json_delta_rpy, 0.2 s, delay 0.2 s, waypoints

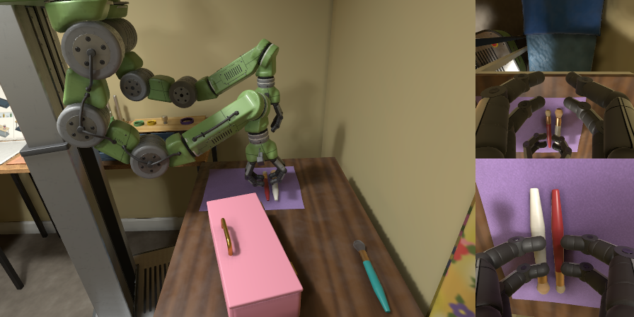R 467 -206 22, 13 -4 -99, -94 32 -14, 15, tips 18 -16 129, 18 14 130, -18 15 130, -18 -15 130. L 546 1 120, 1 0 -100, 95 -32 1, 25, tips 18 21 147, 18 -20 147, -18 -20 147, -18 20 147. Base. Camera 210 -916 512, 20 86 -47, 96 -26 -7

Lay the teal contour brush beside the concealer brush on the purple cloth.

{"right": {"position": {"x": 19.1, "y": -119.3, "z": 40.0}, "rotation": {"roll": 0.1, "pitch": 0.2, "yaw": -0.4}, "grip": 0.13, "thumb": {"thumb_x": 0.0, "thumb_y": -0.2, "thumb_z": 0.0}, "index": {"index_x": 0.0, "index_y": 1.6, "index_z": 0.0}, "middle": {"middle_x": 0.0, "middle_y": 1.6, "middle_z": 0.1}, "ring": {"ring_x": 0.0, "ring_y": -1.4, "ring_z": 1.0}}, "left": {"position": {"x": -0.4, "y": 0.2, "z": -0.3}, "thumb": {"thumb_x": 0.0, "thumb_y": -0.1, "thumb_z": 0.0}, "index": {"index_x": 0.0, "index_y": -0.2, "index_z": 0.5}, "middle": {"middle_x": 0.0, "middle_y": -0.2, "middle_z": 0.5}, "ring": {"ring_x": 0.0, "ring_y": 0.2, "ring_z": 0.5}}, "base": {"forward": -0.8, "left": 0.0, "turn_left": 0.0}}
